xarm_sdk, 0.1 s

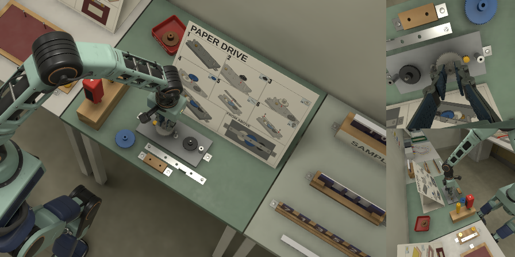R 413 -299 63, -1 1 -100, 2 100 1, 18. Base. Camera -175 -644 1746, 34 15 -93, 52 -85 6
arm.set_servo_cartesian([412.6, -299.0, 63.2, 179.5, -0.3, 179.1])
arm.set_gripper_position(109)
base.move(0.0, 0.0, 0.0)

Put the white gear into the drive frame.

arm.set_servo_cartesian([412.6, -299.0, 57.2, 179.6, -0.3, 179.1])
arm.set_gripper_position(6)
